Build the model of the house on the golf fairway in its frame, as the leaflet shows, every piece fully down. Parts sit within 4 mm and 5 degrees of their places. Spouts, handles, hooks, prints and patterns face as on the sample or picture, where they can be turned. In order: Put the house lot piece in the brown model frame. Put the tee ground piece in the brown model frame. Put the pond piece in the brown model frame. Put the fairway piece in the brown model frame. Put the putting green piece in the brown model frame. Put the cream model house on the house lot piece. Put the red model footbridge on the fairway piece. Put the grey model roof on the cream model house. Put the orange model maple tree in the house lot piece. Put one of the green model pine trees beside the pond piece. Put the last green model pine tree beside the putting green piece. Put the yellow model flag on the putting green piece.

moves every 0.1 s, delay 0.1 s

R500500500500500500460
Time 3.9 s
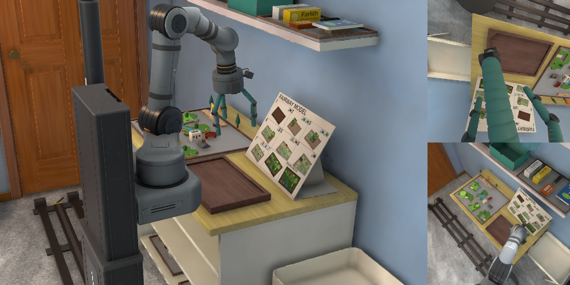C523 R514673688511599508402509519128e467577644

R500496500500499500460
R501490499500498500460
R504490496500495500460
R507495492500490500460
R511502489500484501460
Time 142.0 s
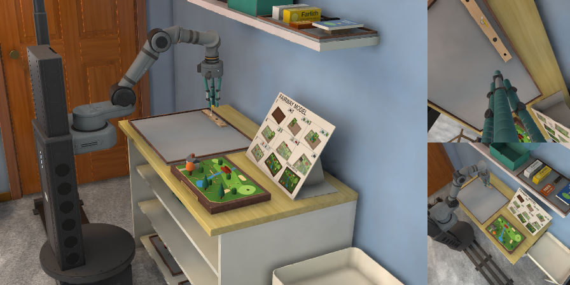C523 R499712865502600502584497555024e442636842

R498506558504480502500
R499509551504482501500
R499512541504486501500
R500512527503491501500
R501509515502495500500
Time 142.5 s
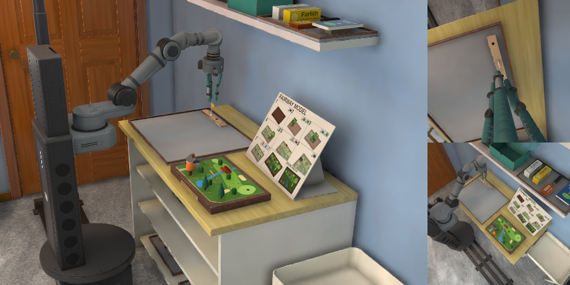C523 R497716894496600507560497580024e451650856

R501505506
R501503502
R501501500
hold
hold
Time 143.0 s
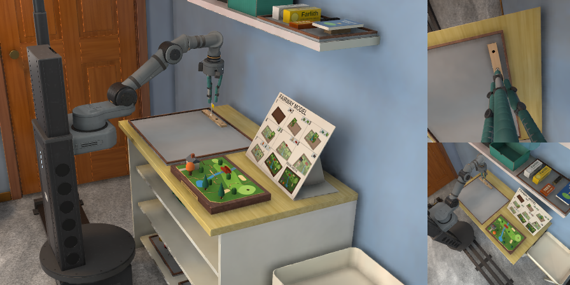C523 R497720898496600508557496582024e452653859

R501501499
R501504499500500501500
R501510500
R501514500500501501500
R500515501
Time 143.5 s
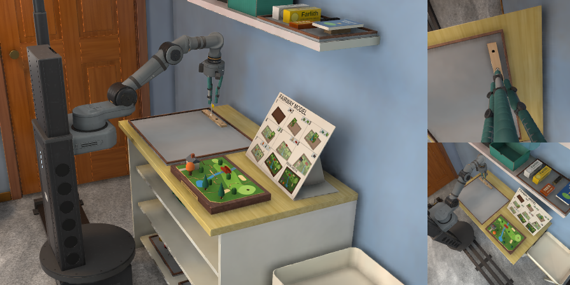C523 R497722898495600508557496582024e452653858

R499515501
R499511501
R500505501
hold
R500500500
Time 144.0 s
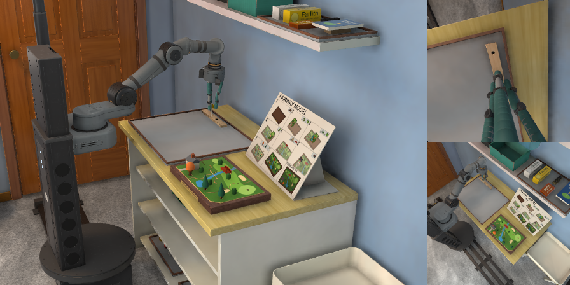C523 R497728898495600508557496582024e452654859

R500500500500500500476
hold
hold
hold
hold
hold
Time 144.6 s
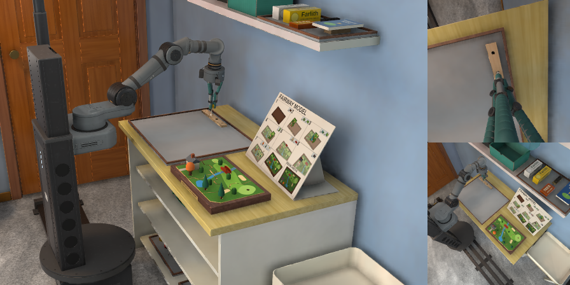C523 R497728898495600508557496582005e452654859

hold
hold
hold
hold
R500498500
R500496500
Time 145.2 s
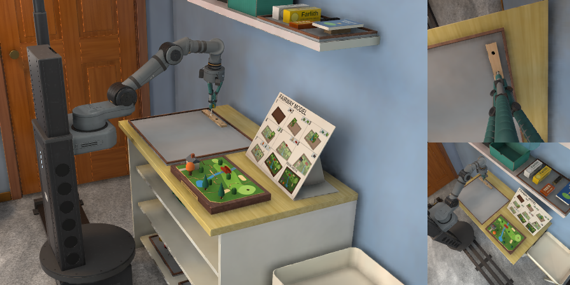C523 R497728898495599508557496582003e452654859

R500490499
R500483498
R497474493
R493469487
R485468475499499500500
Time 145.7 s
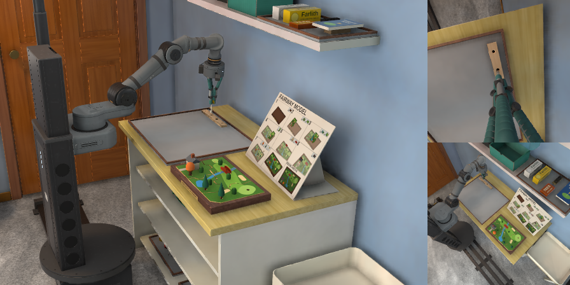C523 R497720897495600508557496582003e452652858

R478471464498499499500
R473477454497500499500e464459473
R470485449497500500500
R469493448497499500500
R469498447496500500500
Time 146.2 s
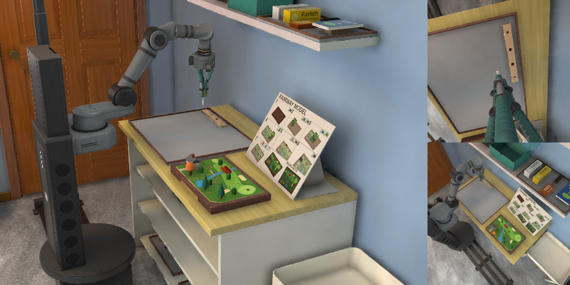C523 R484706874498600506557496582003e431629840

R469500446496500500500
R469502449
R473505454497500500500
R477507461
R484509473
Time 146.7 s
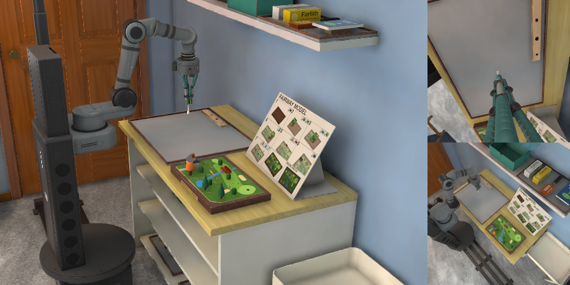C523 R469707847500600502556498583003e413621826

R491509484498499501500
R496506493
R499503498
hold
hold
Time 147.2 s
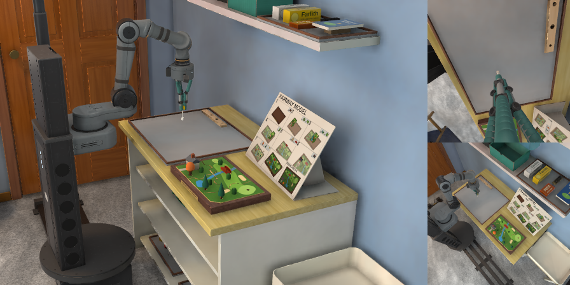C523 R465710841499600500556500583003e411621825

hold
B500498500
B500493500
B500486500
B499479500
B498472500
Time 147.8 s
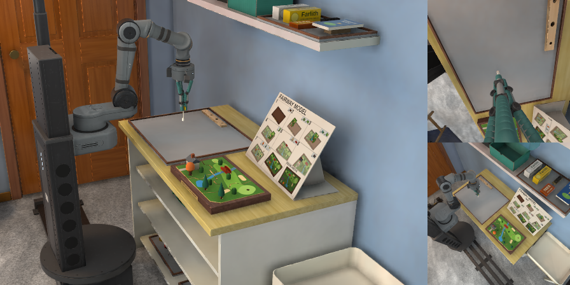C523 R466710838499600500556501583003e413621822

B498465500
B498459500
B498453500
B497448500
B497443500
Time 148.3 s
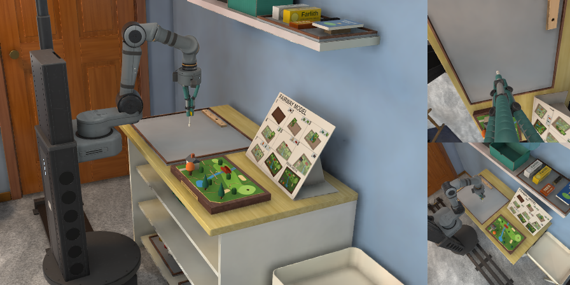C523 R476710817499600500556501583003e423621799

B497439500
B496436501
B497433501
B497431500
B496429500
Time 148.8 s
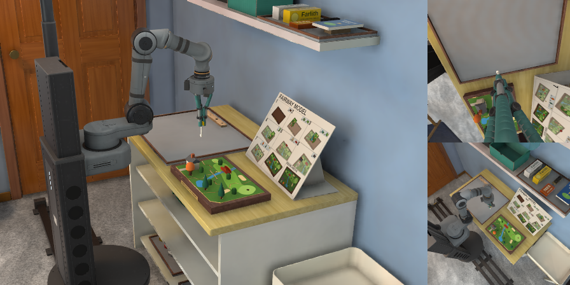C523 R490710786499600500556500583003e438621766

B496428500
B496428500
B496429500
B496431500
B496434500
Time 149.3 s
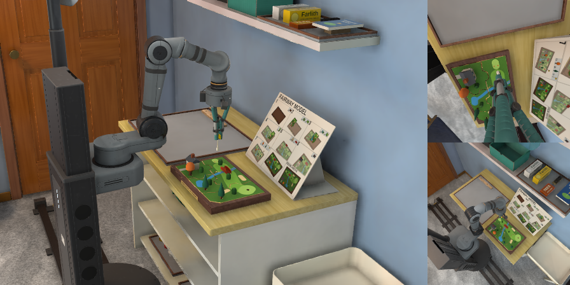C523 R505710754499600500556500583003e451621737

B497437500
B497440500
B497444500
B497448500
B497454501
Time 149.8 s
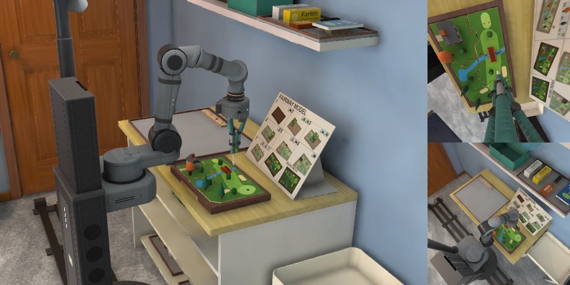C523 R519710722499600500556500583003e466621706

B498460501
B498467500
B499473500
B499480500
B499487500
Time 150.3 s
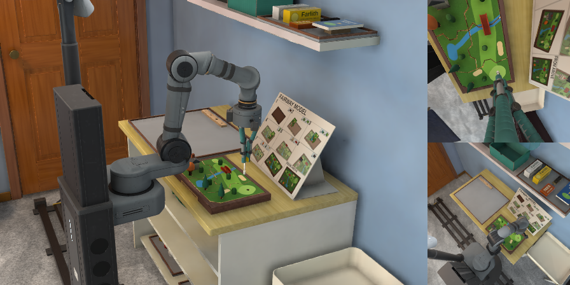C523 R528710704499600500555500583003e474621688

B500494500
hold
hold
hold
hold
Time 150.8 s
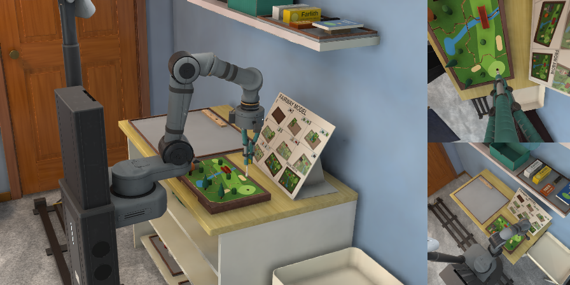C523 R529710701499600500555500583003e476621684

R501504499
R501508497
R502516495
R503522493500501500500
R503519494
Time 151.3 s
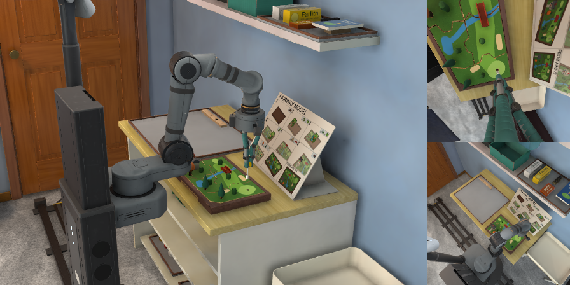C523 R530714700499600500555501583003e477621684

R502511497
R500504498
R500501499
hold
hold
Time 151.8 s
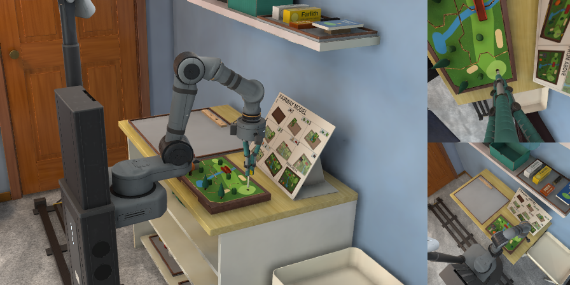C523 R531720698499600500556501583003e480622684

hold
hold
R500500501
hold
R500500501
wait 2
R500501500
R499503499500502499500
R499505499500503498500
